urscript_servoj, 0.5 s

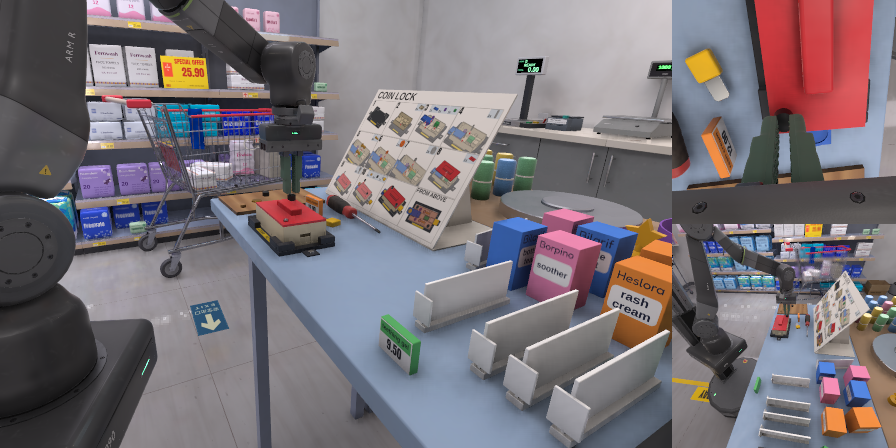R joints -51 27 89 0 64 -59, 395 313 79, 0 0 -100, -94 -34 0, 8. Torso joints 378. Base. Camera 370 -440 266, 14 93 -33, 99 -14 3
servoj([-0.8935, 0.4710, 1.5493, 0.0003, 1.1219, -1.0274])
rq_move(237)
set_torso([0.378])
set_base([0.000, 0.000, 0.0000])

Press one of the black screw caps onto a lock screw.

servoj([-0.8932, 0.4785, 1.5561, 0.0004, 1.1079, -1.0278])
rq_move(234)
set_base([0.000, 0.000, -0.0001])
